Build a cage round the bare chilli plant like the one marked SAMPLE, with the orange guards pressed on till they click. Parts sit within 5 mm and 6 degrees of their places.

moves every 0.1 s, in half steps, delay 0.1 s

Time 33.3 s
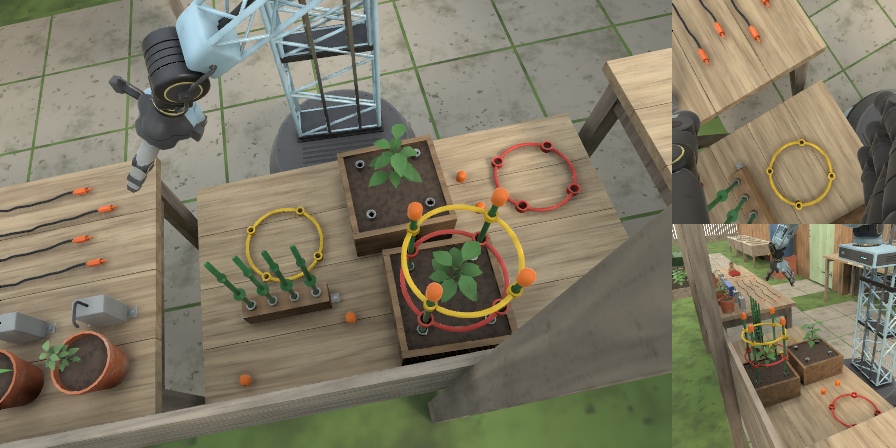C564 R393679377450586511539511591152t500408676i530590678m500590678r470590678e524562391

hold
B496500500
B485500500
B470500500
B456500500
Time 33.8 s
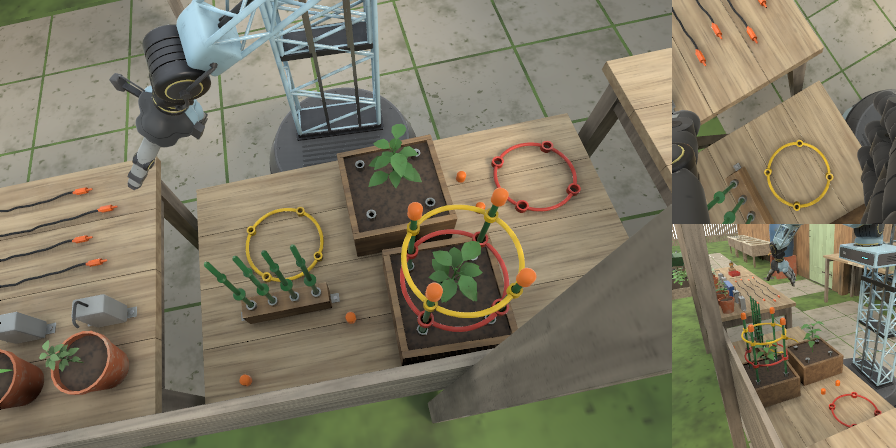C564 R392679380450586512539510591152t500408676i530590678m500590678r470590678e524562394

B445500500
B439500500
B438500501
B442500501
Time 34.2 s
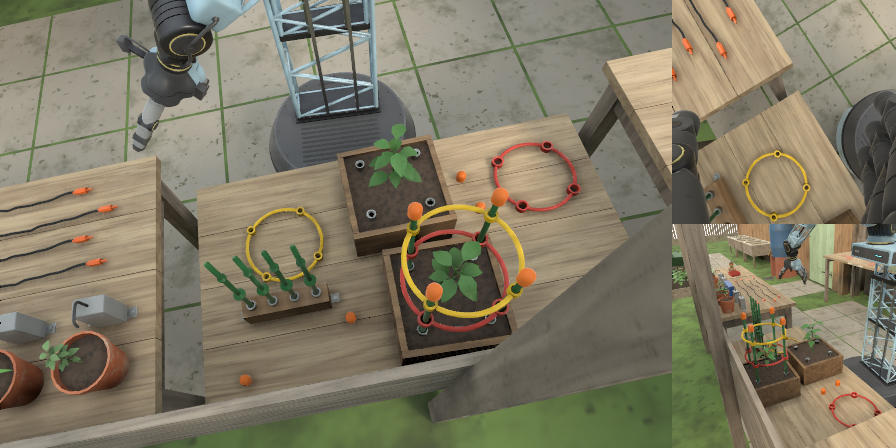C564 R390679404450586511539511591152t500408676i530590678m500590678r470590678e522562415

B449500500
B460500500
B474500500
hold
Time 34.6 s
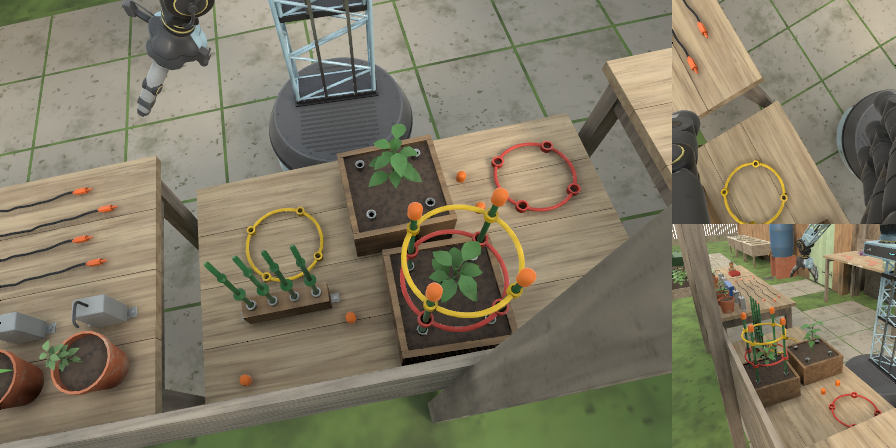C564 R389679422450586511539511591152t500408676i530590678m500590678r470590678e520561436

hold
hold
hold
hold
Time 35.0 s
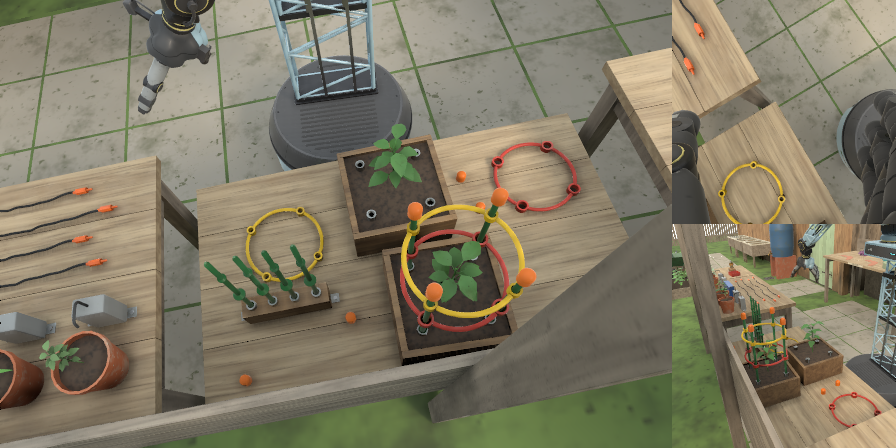C564 R389679424450586511539511591152t500408676i530590678m500590678r470590678e520562439

hold
hold
R507502493501494501500t500503500i500496500m500496500r500496500
R517504486503488506500t500507500i500493500m500493500r500493500
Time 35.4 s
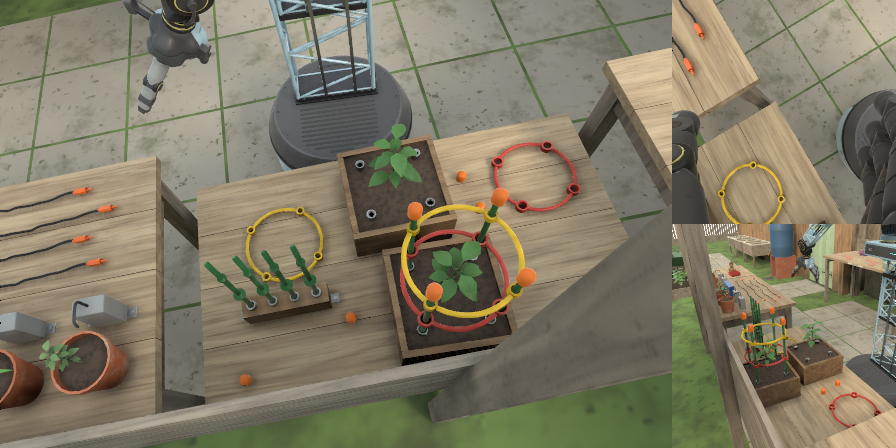C564 R389679424450586511539511592152t500408676i530590678m500590678r470590678e520562439

R529510475504482510500t500510500i500491500m500491500r500491500
R536512468505476514500t500510499i500491499m500491499r500491499
R543514461505472517500t500509499i500490499m500490499r500490499
R546518458507468518500t500507500i500490500m500490500r500490500
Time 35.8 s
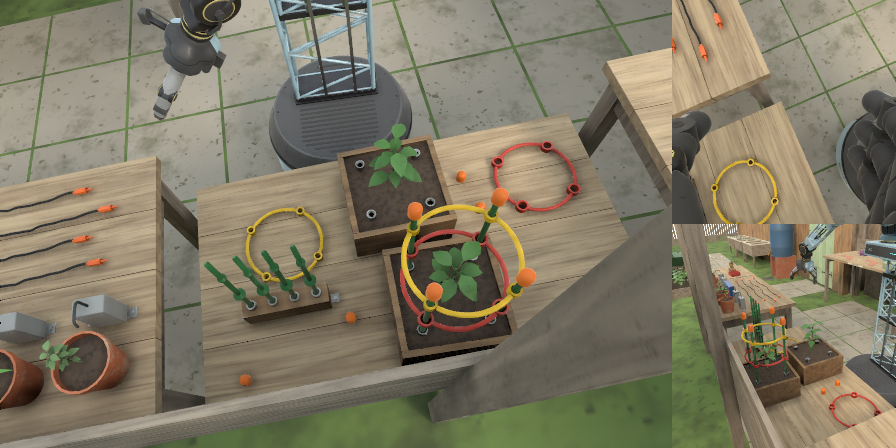C564 R395681418442582506524510597135t500419676i530578678m500578678r470578678e528565443

R550518457504466518500t500506500i500490500m500490500r500490500
R547518457503466520500t500506500i500489500m500489500r500489500
R546516458501468518500t500507500i500489500m500489500r500489500
R549518458501468518500t500508499i500489500m500489500r500489500
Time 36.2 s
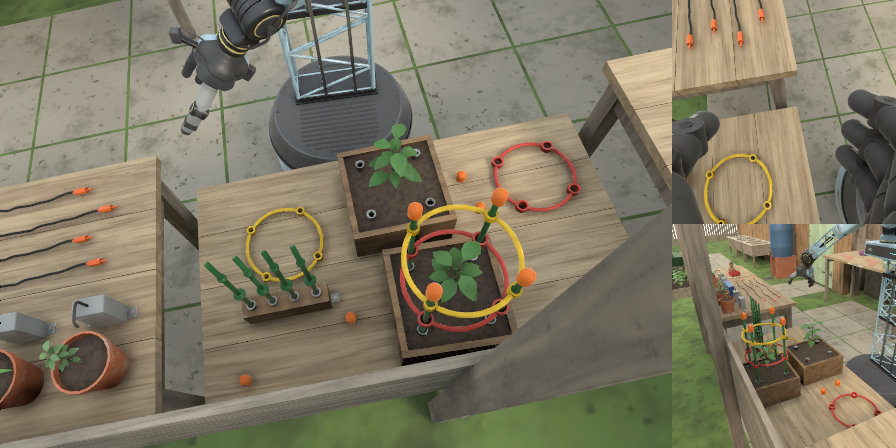C564 R404684409432573494499508600114t500427676i530564678m500564678r470564678e541573451

R549518458500466520500t500509499i500489500m500489500r500489500
R547518460497466520500t500509500i500489500m500489500r500489500
R544518460497466520500t500509500i500489500m500489500r500489500
R543518458496466518500t500510500i500489500m500489500r500489500
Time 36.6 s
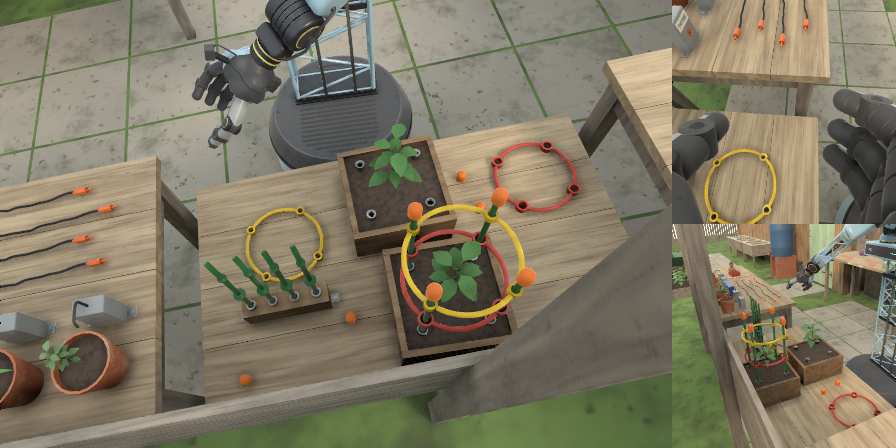C564 R414688400426563476475507597091t500437676i530551678m500551678r470551678e548576457

R544518460496466518500t500511500i500488500m500488500r500488500e482472490
R546518458494468517500t500510500i500488500m500488500r500488500
R547520460493466515500t500510500i500488500m500488500r500488500
R547518460491466517500t500511500i500488500m500488500r500488500
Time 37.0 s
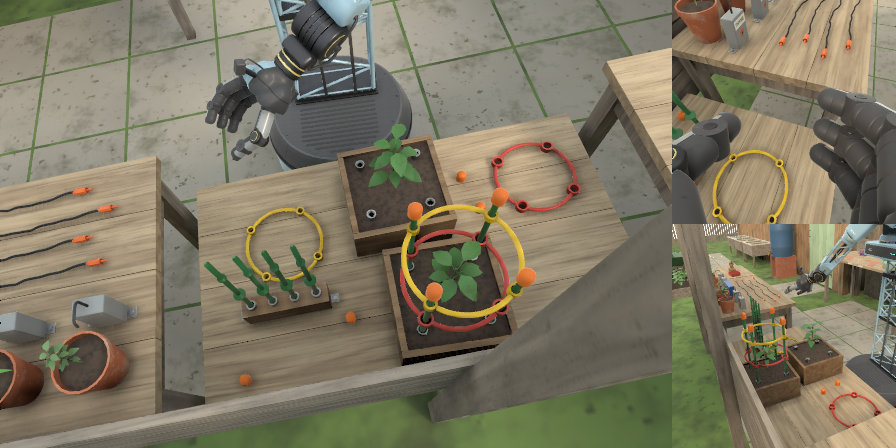C564 R424691391426551457452505588066t500448676i530537678m500537678r470537678e547573457

R543518461490466515500t500511500i500490500m500490500r500490500
R543520461490466515500t500512500i500495500m500495500r500495500
R543520461489466514500t500512500i500497500m500497500r500497500
R541520459489466514500t500512500
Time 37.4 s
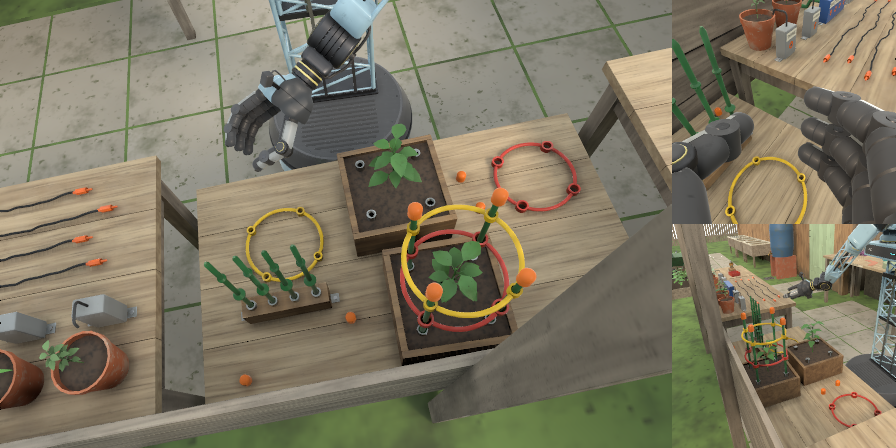C564 R433695383433540437432504574042t500461676i530526678m500526678r470526678e549580457

R541518459486466514500t500503499i500498500m500498500r500498500e518576510
R540518461486466514500t500513496i500492498m500492498r500492498e515582510
R540520461486464511500t500503500i500499500m500499500r500499500
R539520459484464510500t500503501i500502501m500502501r500502501
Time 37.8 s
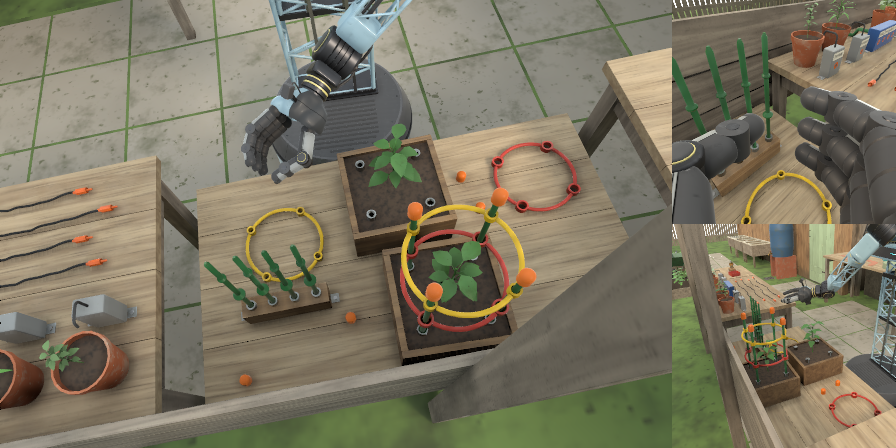C564 R443698374447527419417502555027t500472674i530522677m500522677r470522677e552594459

R539518459484466510500t500505499i500499500m500499500r500499500
R539518459484466510500t500501500i500502500m500502500r500502500
R539518459483466508500t500500501
R536518459482466507500
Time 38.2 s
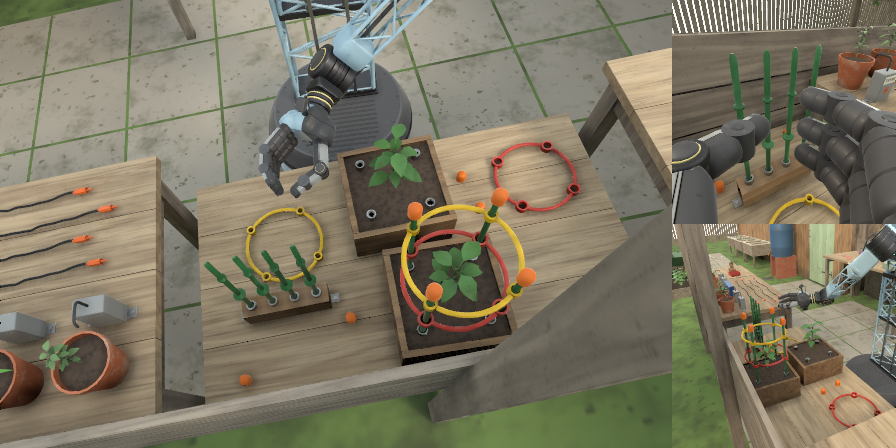C564 R452701365467514407406501533026t500474675i530523678m500523678r470523678e553610460

R532516464483468505500
R527514468484472504500
R519510476489480503500
R510506485493488501500
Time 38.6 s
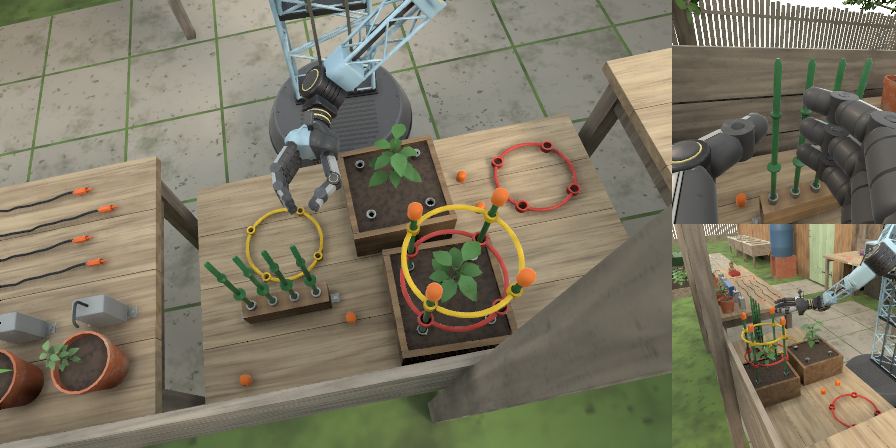C564 R459704358487502401401500513029t500473676i530525678m500525678r470525678e550627461

R504502493496494501500
hold
hold
hold
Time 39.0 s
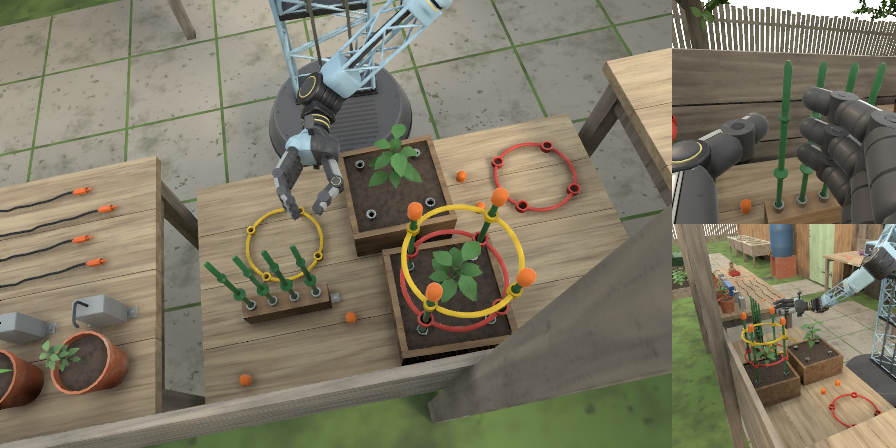C564 R460705356491500400400500509029t500473676i530525678m500525678r470525678e548632461

hold
R497498486
R495498469
R491500448
R488500433501500499500
R488498431
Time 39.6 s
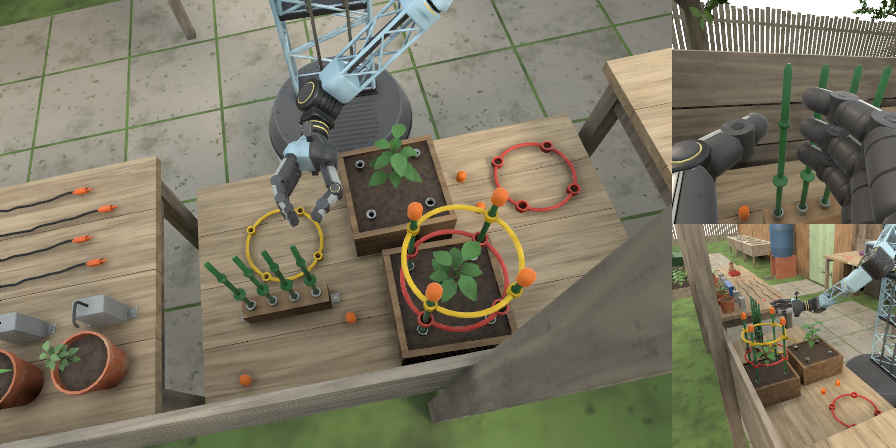C564 R459705350491500400400500509029t500473676i530525678m500525678r470525678e546632459

R491498436
R492498446
R493500453t500502500i500499500m500499500r500499500
R495500463t500506500i500496500m500496500r500496500
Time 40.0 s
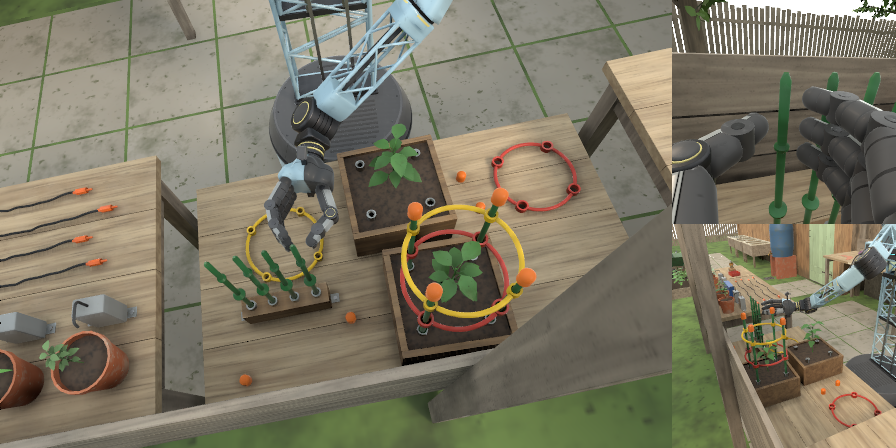C564 R457705337491500400400500509029t500473676i530525678m500525678r470525678e540632453

R498500472
Rt500506500i500496500m500496500r500496500
Rt500506500i500495500m500495500r500495500
R500500500t500506500
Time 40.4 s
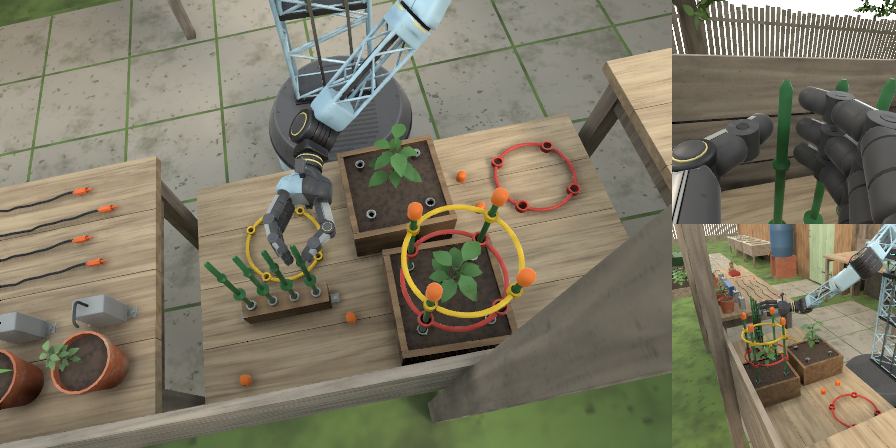C564 R457704331491500400400500509019t500478676i530521678m500521678r470521678e537633451

Rt500506500i500495500m500495500r500495500
Rt500506500i500495500m500495500r500495500
Rt500501500i500495500m500495500r500495500
Rt500505498i500498499m500498499r500499499
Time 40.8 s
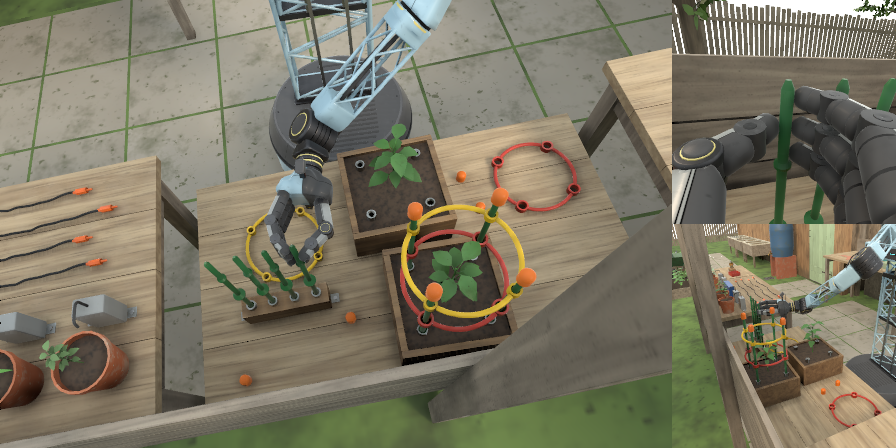C564 R457705331491500400400500509009t500484677i530516678m500516678r470516678e537632451

Rt500513494i500495498m500495498r500495498
Rt500521490i500492496m500492496r500492496
Rt500522489i500490496m500490496r500490496
Rt500521490i500489496m500489496r500489496
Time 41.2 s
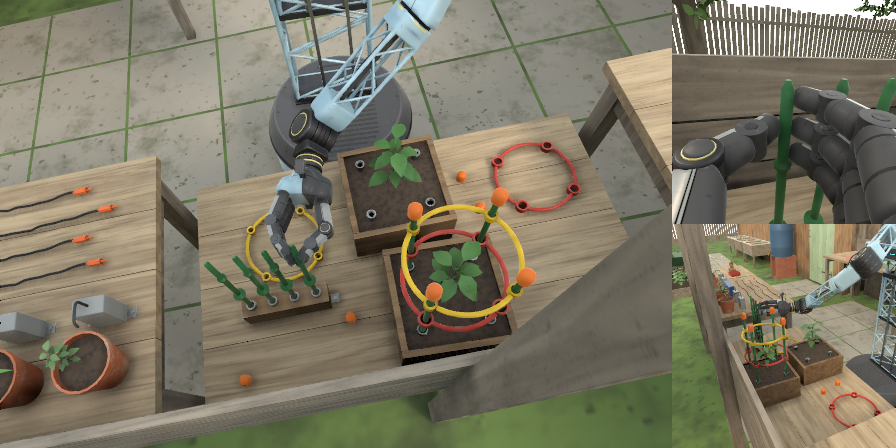C564 R457705331491500400400500509007t500485676i530516678m500515678r470515678e537632451

hold
R499496501
R499482501
R500464500
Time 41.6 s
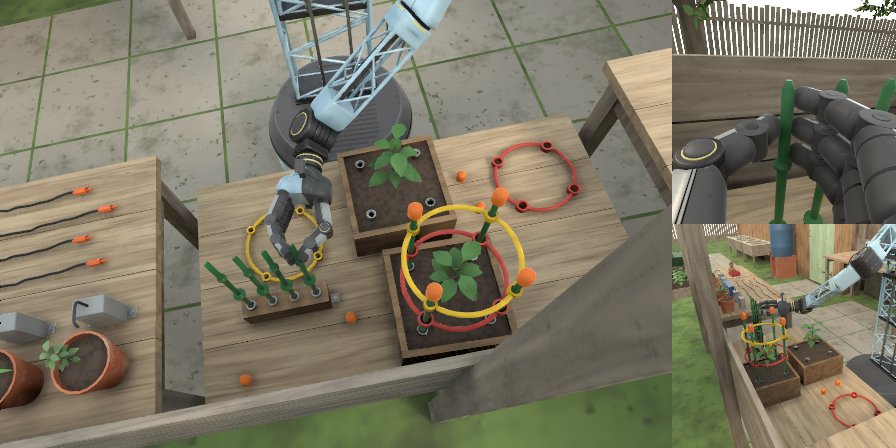C564 R457704331491500400400500509006t500486675i530516678m500515678r470515678e537632451

R501440499
R500424500
R500414500
R501414501
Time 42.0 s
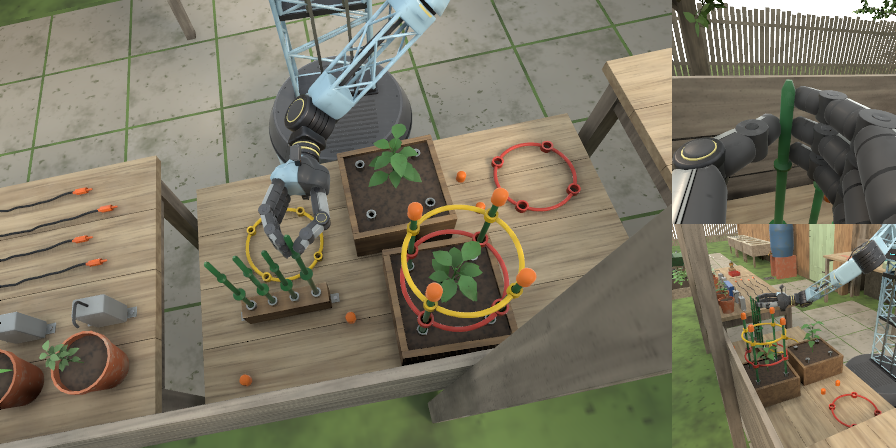C564 R457691331491500400400500509006t500486675i530516678m500515678r470515678e541625451

R503420503e517440503
R508432511e518444507
R521450527
R538468544
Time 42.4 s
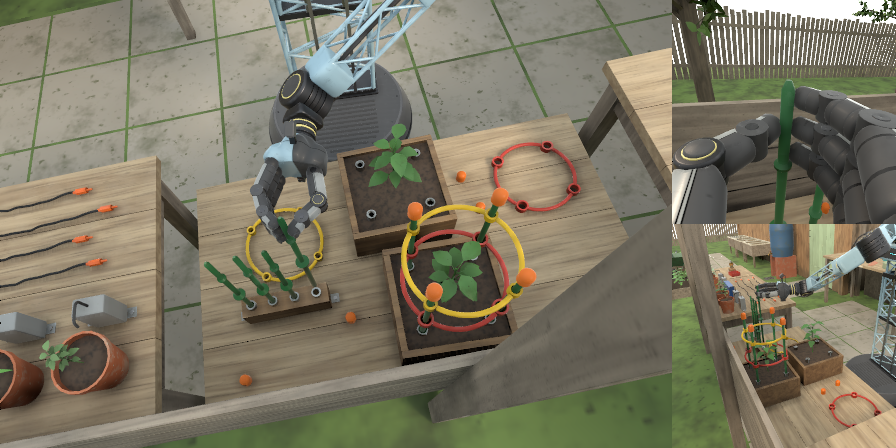C564 R458676332491501400400500509006t500486675i530516678m500515678r470515678e545612452

R554478561
R564480574
R568480581
R568482584
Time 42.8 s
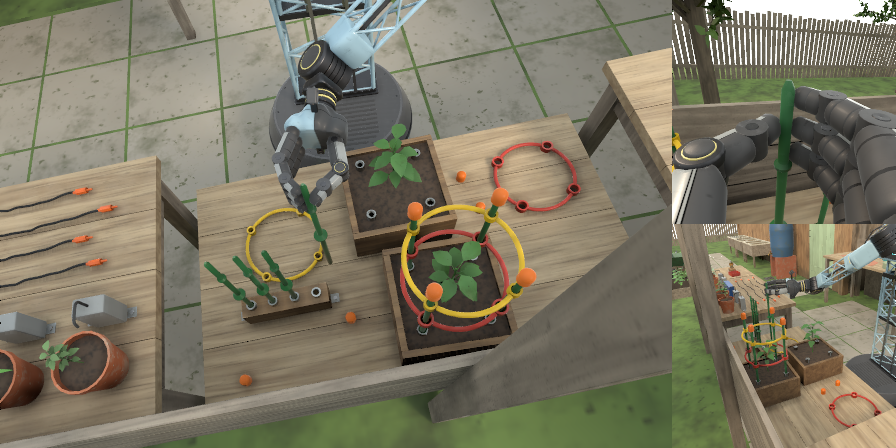C564 R469671346491501400400500509006t500486675i530516678m500515678r470515678e555606462

R570482583
R570482583
R567482577
R560486570
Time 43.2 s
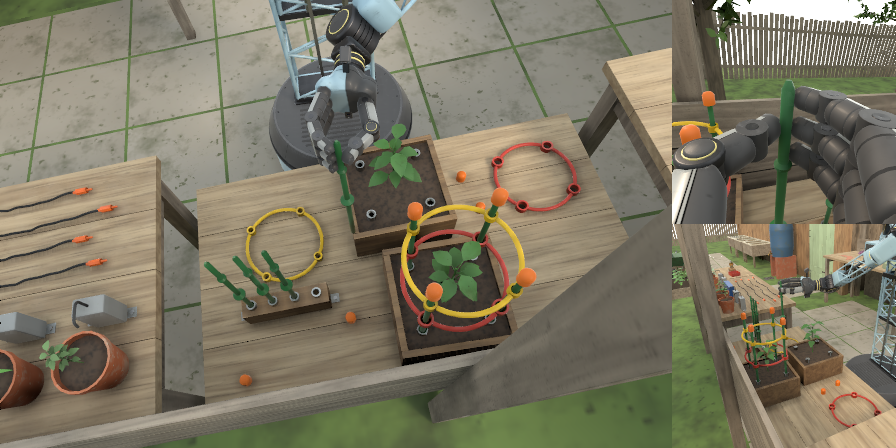C564 R484667364491501400400500509006t500486675i530516678m500515678r470515678e567599479

R545498554
R532510539
R518522521
R508526509
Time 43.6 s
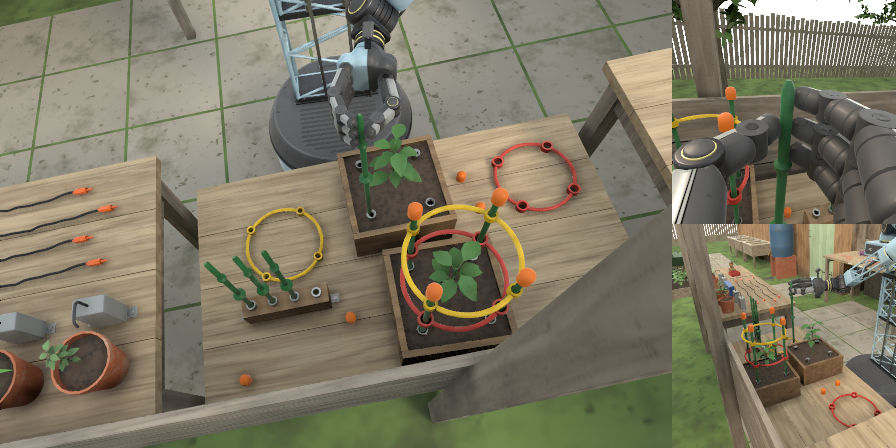C564 R492668374491501400400500509006t500486675i530516678m500515678r470515678e573595492

R501518501t500519491
hold
hold
hold
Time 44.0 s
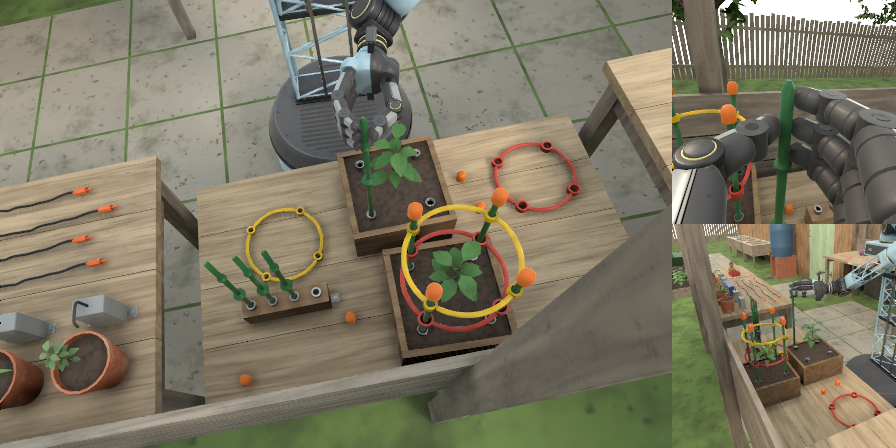C564 R493671375491500400400500509006t500486675i530515678m500515678r470515678e574598493

R499502501
R499506504
R499508507
R499508507
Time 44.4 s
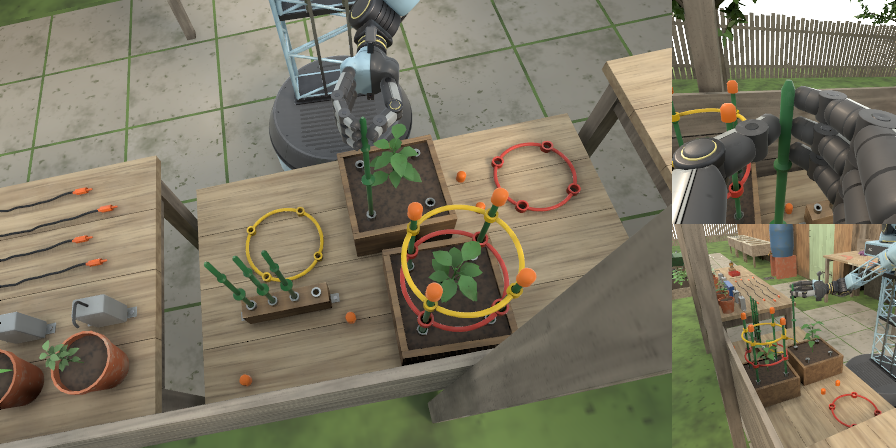C564 R493671375491501400400500509006t500486675i530515678m500515678r470515678e574598493

R499508507
R499510507
R499512504
R500512500
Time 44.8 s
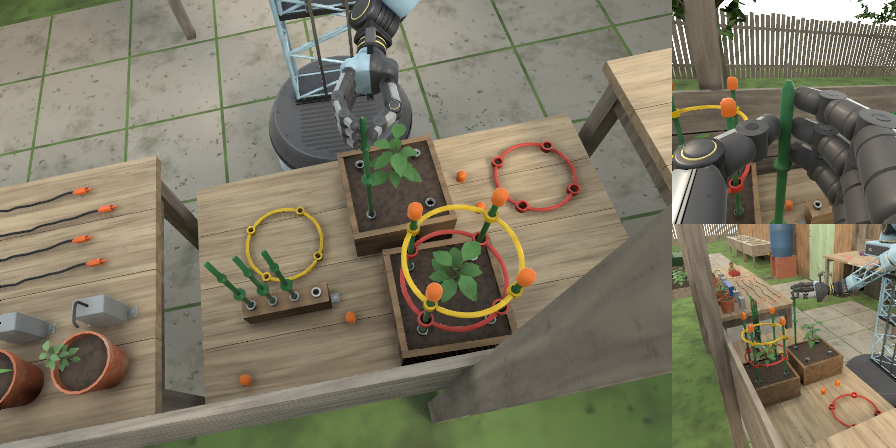C564 R493673377491501400400500509006t500486675i530515678m500515678r470515678e574600493

R500512500
R500512500
R500510500
hold
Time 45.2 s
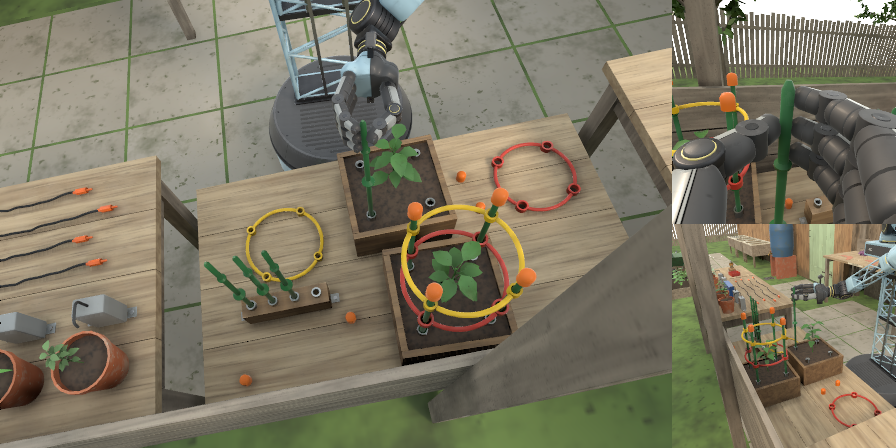C564 R493676377491500400400500509006t500486675i530515678m500515678r470515678e574602493

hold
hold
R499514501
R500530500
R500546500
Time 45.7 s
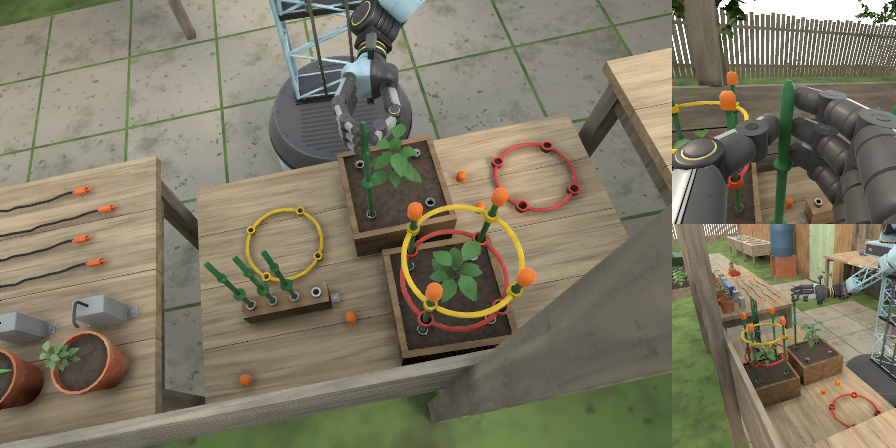C564 R493677377491500400400500509006t500486675i530515678m500515678r470515678e574603493

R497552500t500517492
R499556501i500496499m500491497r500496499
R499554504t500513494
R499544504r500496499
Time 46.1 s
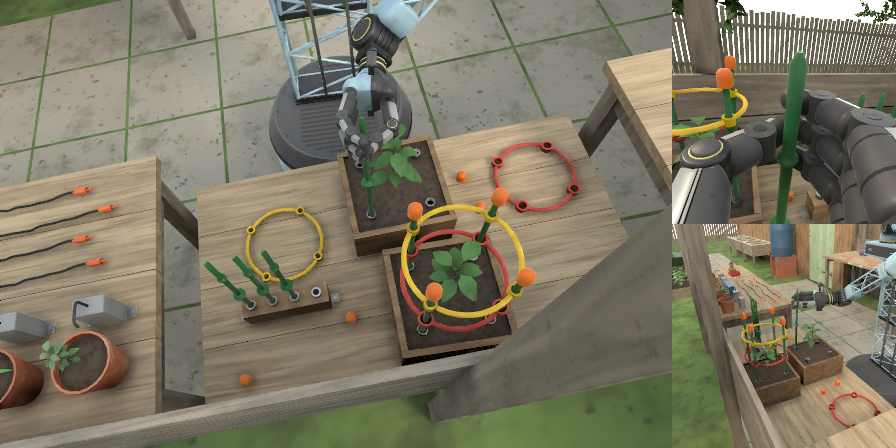C564 R493687376491500400400500509000t500495672i530505674m500513677r470507675e573612492

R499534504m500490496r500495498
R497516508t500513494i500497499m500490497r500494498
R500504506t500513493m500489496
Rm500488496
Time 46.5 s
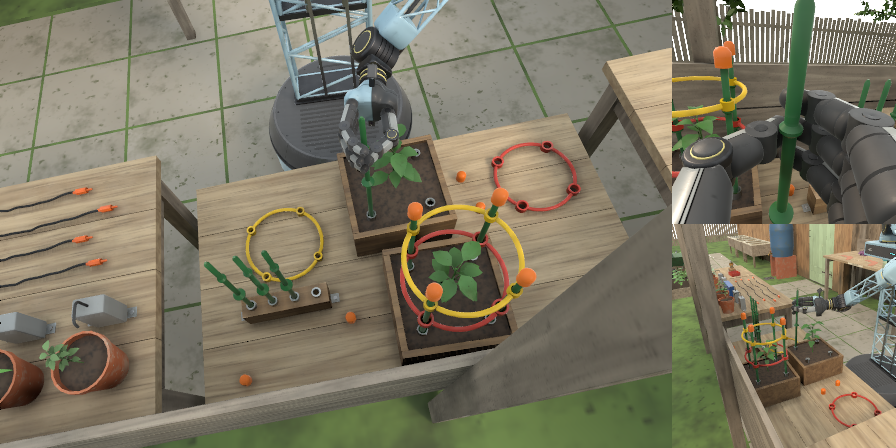C564 R493694376491500400400500509000t500495673i530504675m500513678r470507676e571618491

Rt500514493i500497499
Rt500510495i500498500m500491497r500497499
Rt500503499i500499500m500497499r500499500
R500502506t500499500i500501500m500500499r500501500
Rm500501500
Rt500500499i500502499r500501499
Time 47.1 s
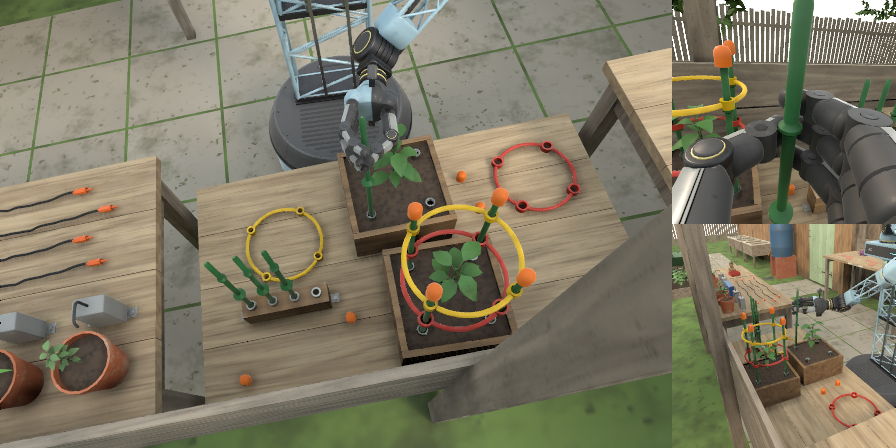C564 R493695376491500400400500509000t500494674i530504675m500514678r470507676e571618491

Rt500500499i500502500m500501500
Rt500498499i500504500m500503500r500503500
Rt500491500i500509502m500506500r500509501
Rt500484501i500513503m500509500r500515502
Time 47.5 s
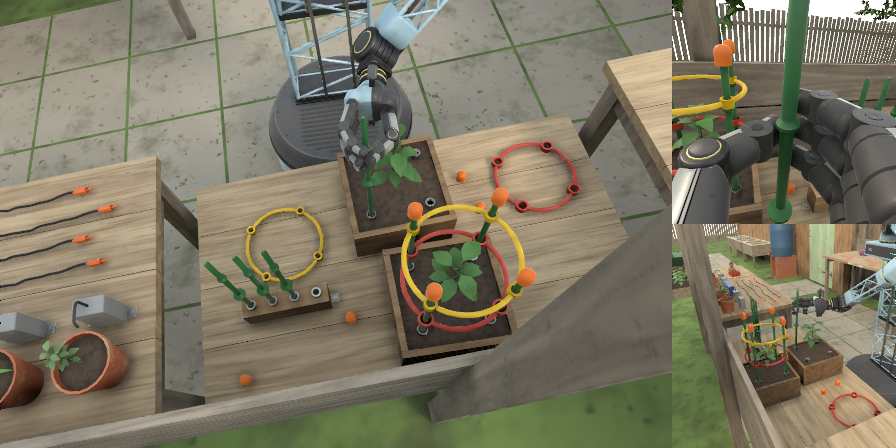C564 R493695376491500400400500509003t500491674i530508675m500517678r470510676e571618491

Rt500478501i500515502m500511500r500515501
R500498500t500487502i500511502m500507500r500509501
Rt500494501m500503500
Rt500500501m500499500
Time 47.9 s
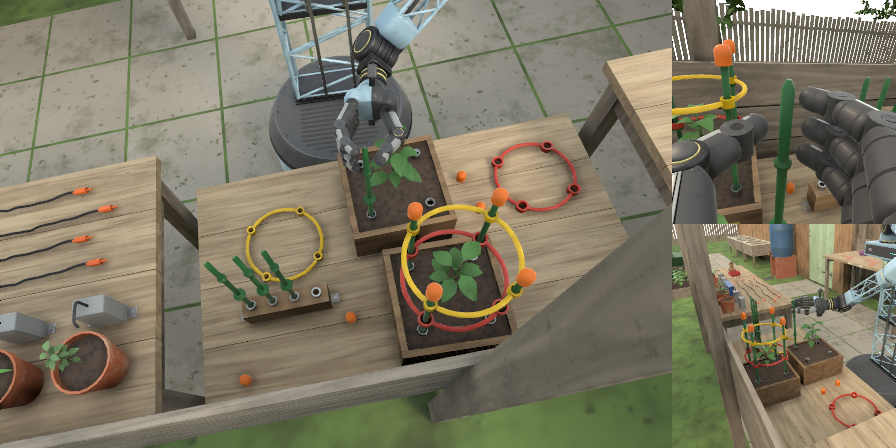C564 R493695377491501400400500509031t500472675i530523678m500527678r470524678e572618491

Rm500498500
Ri500501500
hold
hold
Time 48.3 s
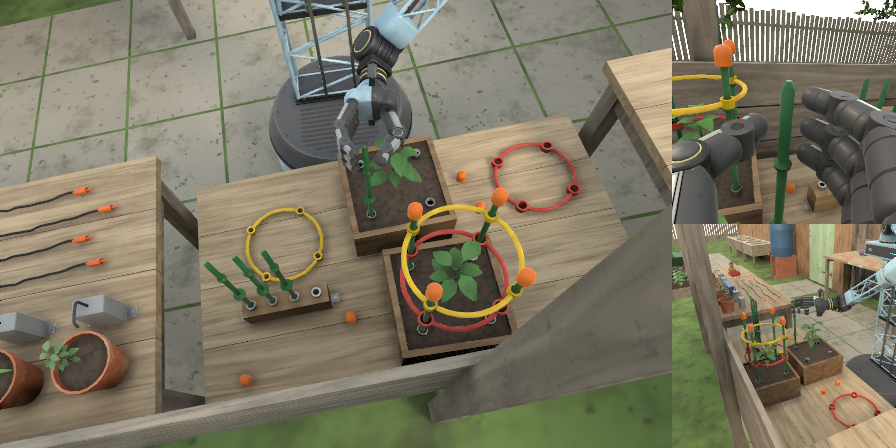C564 R493695377491501400400500509029t500473676i530524678m500525678r470525678e572618491

hold
hold
hold
R500500517
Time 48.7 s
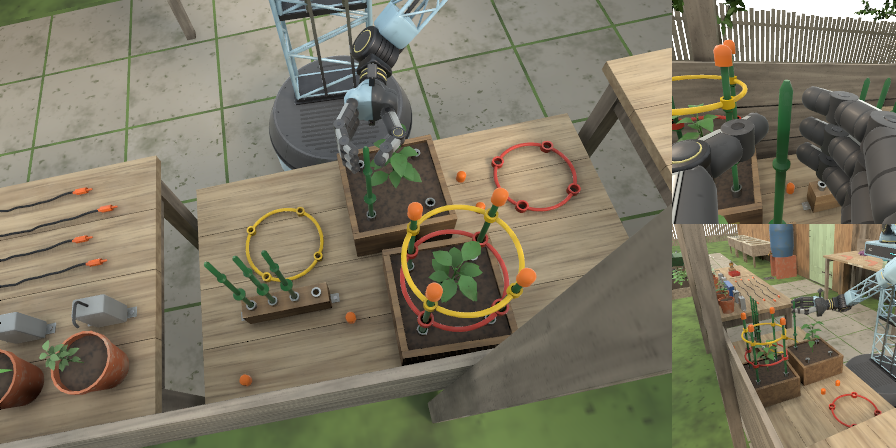C564 R493695377491501400400500509029t500473676i530525678m500525678r470525678e572617491

R502498534
R504498550
R498498555
R481500544501502501500
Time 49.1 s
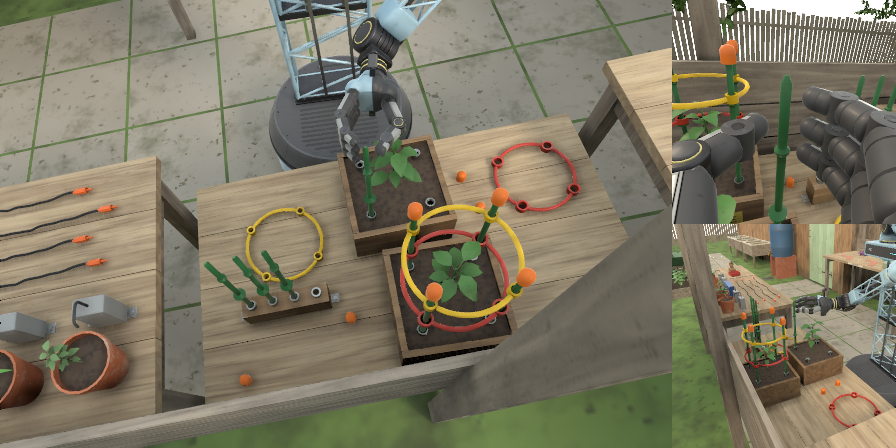C564 R493694384491501400400500509029t500473676i530525678m500525678r470525678e573617495

R462500526503504500500
R436504509504508499500
R418508496504510499500
R408508478506510500500e467516435
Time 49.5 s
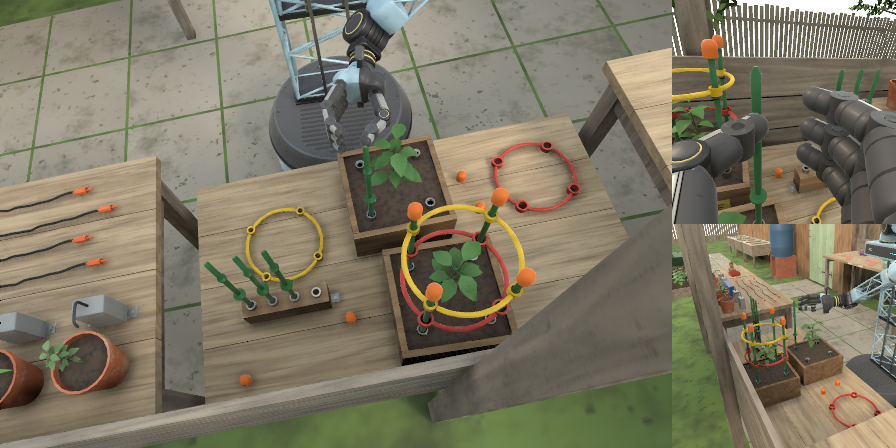C564 R484695389487503401401500513029t500473676i530525678m500525678r470525678e573618495

R407510459506512500500
R419512437503512500500
R434516421500510500500
R450514409497508500500
